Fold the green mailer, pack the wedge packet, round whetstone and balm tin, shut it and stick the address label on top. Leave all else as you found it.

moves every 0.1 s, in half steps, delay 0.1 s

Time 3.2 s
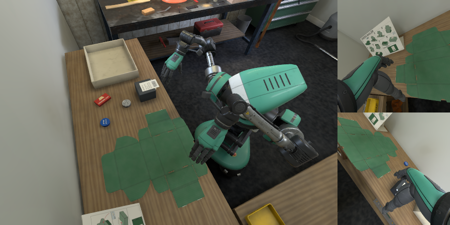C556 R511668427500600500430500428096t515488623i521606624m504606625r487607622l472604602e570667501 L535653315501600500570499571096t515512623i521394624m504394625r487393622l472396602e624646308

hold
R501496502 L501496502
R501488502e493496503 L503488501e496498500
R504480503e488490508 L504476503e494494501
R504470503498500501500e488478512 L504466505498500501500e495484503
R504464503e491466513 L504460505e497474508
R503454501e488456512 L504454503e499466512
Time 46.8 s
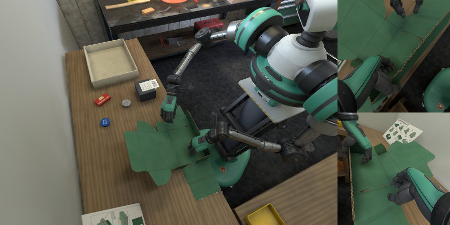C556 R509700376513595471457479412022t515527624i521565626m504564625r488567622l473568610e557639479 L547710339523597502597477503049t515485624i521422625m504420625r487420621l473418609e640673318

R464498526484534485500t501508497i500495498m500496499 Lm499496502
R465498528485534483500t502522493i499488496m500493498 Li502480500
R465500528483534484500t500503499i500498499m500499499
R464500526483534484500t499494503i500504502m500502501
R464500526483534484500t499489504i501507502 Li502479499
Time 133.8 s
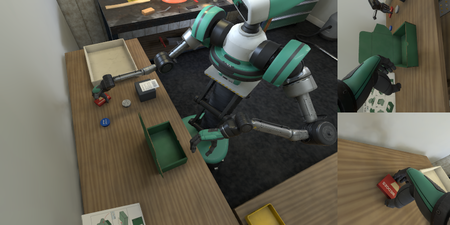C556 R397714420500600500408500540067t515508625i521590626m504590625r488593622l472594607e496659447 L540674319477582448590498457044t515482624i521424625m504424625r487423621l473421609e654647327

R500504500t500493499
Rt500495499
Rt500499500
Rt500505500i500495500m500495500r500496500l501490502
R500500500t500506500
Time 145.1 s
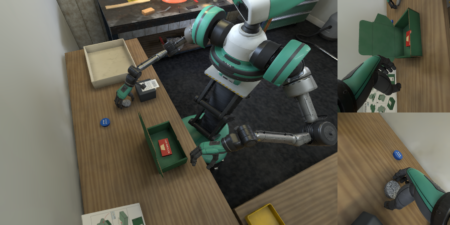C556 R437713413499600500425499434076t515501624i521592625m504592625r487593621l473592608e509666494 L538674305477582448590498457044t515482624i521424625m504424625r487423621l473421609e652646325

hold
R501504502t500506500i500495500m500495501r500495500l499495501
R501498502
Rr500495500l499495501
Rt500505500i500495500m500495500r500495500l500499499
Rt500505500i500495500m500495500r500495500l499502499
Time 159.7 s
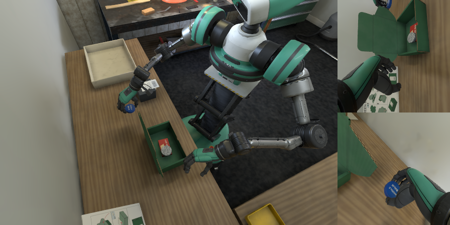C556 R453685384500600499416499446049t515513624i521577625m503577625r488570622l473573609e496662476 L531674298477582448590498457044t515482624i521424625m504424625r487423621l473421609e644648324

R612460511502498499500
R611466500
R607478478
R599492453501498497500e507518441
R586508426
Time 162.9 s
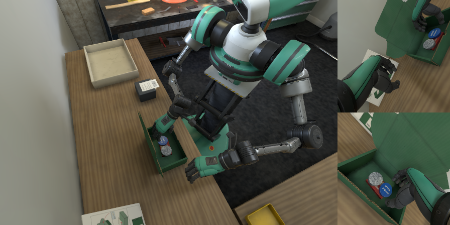C556 R500692348500600499418500443062t515507625i521584625m504584626r488579622l472582610e509670443 L531671293480595475598518490029t515474624i521430625m504430625r488430621l473428609e641650325

R490446591484500485500 L499490485528476507500t501490498i500506499m500503500
R477452595481498483500 L499488485528476507500t499513504i500494502m500497502
R470454596478498482500 L501488484528476509500t499510502
R471458589479498483500 L503490483528476509500
R484472559488500488500 L504492485528476509500
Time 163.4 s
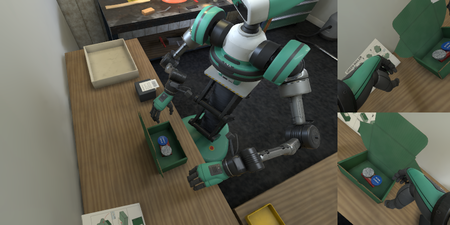C556 R497678368512598484418501443068t515505625i521588625m504588625r488588622l473590609e505671465 L531668290477597495596524516024t515471624i521432625m504431626r488430621l473428609e640651325

L501492484528476509500
R499500503 L500492482528476509500
L500492482528476509500
R500500500 L503492483528476507500
L503492488528476507500
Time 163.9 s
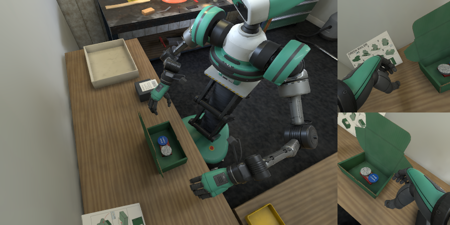C556 R495674375517596479418502443068t515505625i521588625m504588625r488588622l473590609e505670474 L531666286469594513588523541030t515476624i521431626m504430626r488430621l473428609e639652325

L502492486528474509500
L502494486526476508500
L502496490516486506500
hold
L500498500
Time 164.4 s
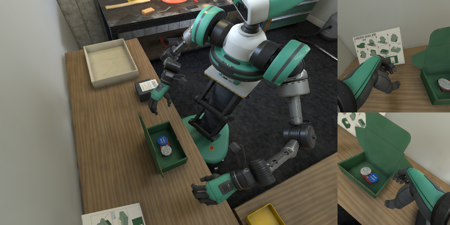C556 R495674375516596479418502443068t515505625i521588625m504588625r488588622l473590609e505670474 L531664283460588526577517561030t515476624i521431626m504430626r488430621l473428609e639653326

L500498500500500500500
hold
B500502497
B500510490
B500521478
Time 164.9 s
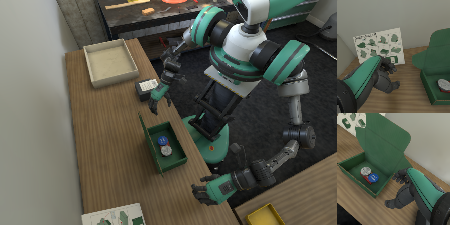C556 R495674376516596479418502443068t515505625i521588625m504588625r488588622l473590609e505670474 L531664283459587527577517562030t515476624i521431626m504430626r488430621l473428609e639653326

B500532466
B500542456
B501549448
B502554443
B502556440
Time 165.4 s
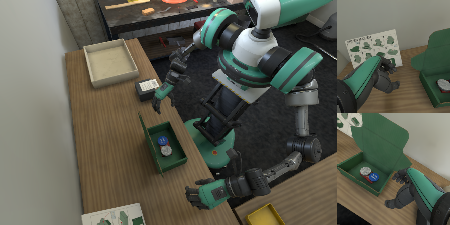C556 R501674376514596477412502453068t515505625i521588625m504588625r488588622l473590609e522670473 L525664280463587531584517552030t515476624i521431626m504430626r488430621l473428609e637653309

B501557440
B501554442
B501549448
B501541456
B501532465
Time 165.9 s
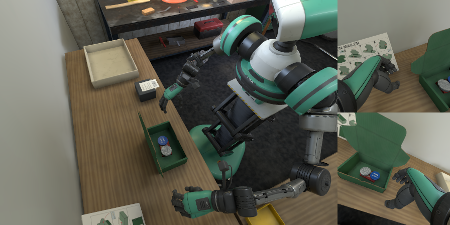C556 R510674375509596475404501472068t515505625i521588625m504588625r488588622l473590609e550670466 L514664276470587538593517534030t515476624i521431626m504430626r488430621l473428609e629653283

B500521477
B500510489
hold
hold
hold
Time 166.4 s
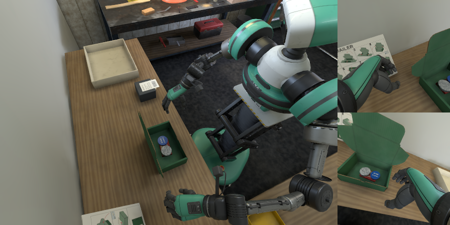C556 R512674375507596475402502479068t515505625i521588625m504588625r488588622l473590609e559670462 L509664276473587541595517527030t515476624i521431626m504430626r488430621l473428609e625653274

hold
hold
hold
hold
hold
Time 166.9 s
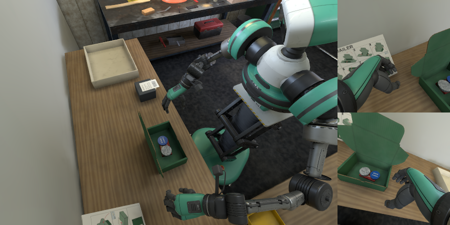C556 R512674375507596475402502479068t515505625i521588625m504588625r488588622l473590609e559670462 L509664276473587540595517527030t515476624i521431626m504430626r488430621l473428609e625653274

R455500513488500497500 L491506509511492499500
R411500522475498494500 L484514517519484498500
R382502532469498490500 L478520524525480497500
R382502532467498491500 L476518525525480497500
R384500526467500491500 L477518522525480497500
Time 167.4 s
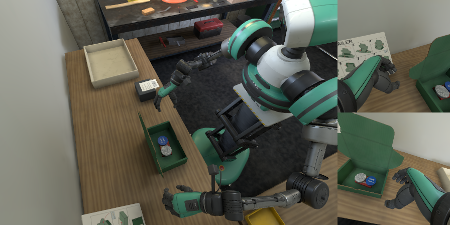C556 R499674378511592463403503477068t515505625i521588625m504588625r488588622l473590609e559669465 L507666279470583547592512537030t515476624i521431626m504430626r488430621l473428609e624655276

R389498517468500493500 L479518521525480497500
R396492501471500494500 L480518523525480497500
R406490483472500493500 L479516521525480497500
R415486470473500495500 L486510513
R426488465476500496500 L495504504506494499500
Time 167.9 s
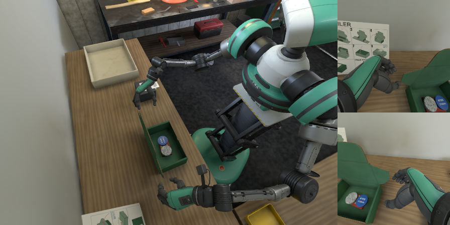C556 R472673379518578441403504475068t515505625i521588625m504588625r488588622l473590609e552667458 L501670285464572559585499553030t515476624i521431626m504430626r488430621l473428609e620659280

R454490473
R481494487493502499500
R497498499
L501498502
hold
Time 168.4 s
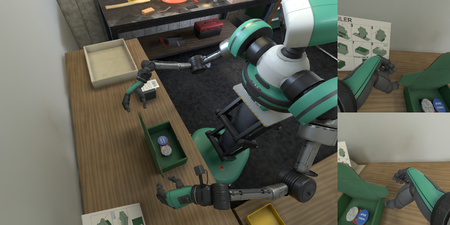C556 R462671374520571432403503475068t515505625i521588625m504588625r488588622l473590609e547665451 L500671286462571560583497556030t515476624i521431626m504430626r488430621l473428609e620660281

R504500494t500504500i500495500m500495500r500495500l500496500 L495500509t500495500i500505500m500506499r500505500l500505500
R510500480 L491500522500502500500
R517500470501502502500t500504500i500495500m500495500r500495500l500496500 L486498531t500495500i500506500m500506500r500505500l500505500
R514498469t500504500i500495500m500495500r500495500l500495500 L486498531t500496500i500506500m500505500r500505500l500505500
R513498472t500504500i500495500m500495500r500495500l500495500 L487498528t500496500i500506500m500505500r500505500l500505500
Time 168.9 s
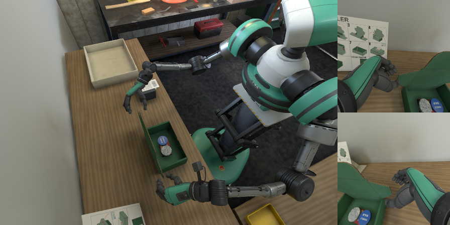C556 R464671372520571432403503475061t515508625i521584625m504584625r488584622l473586609e548666450 L499671288463571560583497555022t515472624i521435626m504435625r488434621l473432609e619661282

R511500472t500504500i500495500m500495500r500495500l500495500 L487500528i500506500m500505500r500505500l500505500
R509500478t500504500i500495500m500495500r500495500l500495500 L489500523t500496500i500506500m500505500r500505500l500505500
Rt500504500i500495500m500495500r500495500l500495500 L495500513t500496500i500506500m500505500r500505500l500505500
Rt500504500i500495500m500495500r500495500l500495500 Lt500496500i500506500m500505500r500505500l500505500
Rt500505500i500495500m500494500r500495500l500495500 Lt500496500i500505500m500505500r500505500l500505500
